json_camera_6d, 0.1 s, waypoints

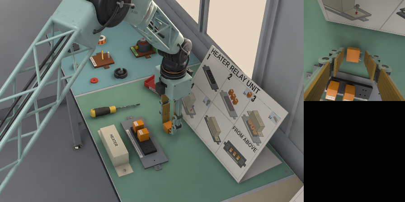R 69 81 1658, -1 75 66, 51 57 -64, 57. Base. Camera 1206, 0 -75 -67
{"arm": {"position": [0.069, 0.081, 1.658], "rotation": [0.858, -0.328, 0.394, 0.513, 0.571, -0.642], "gripper": 0.057}, "base": [0.000, 0.000, 0.000]}

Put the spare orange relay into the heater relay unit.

{"arm": {"position": [0.069, 0.069, 1.647], "rotation": [0.865, -0.325, 0.382, 0.502, 0.572, -0.649], "gripper": 0.057}, "base": [0.000, 0.000, 0.000]}
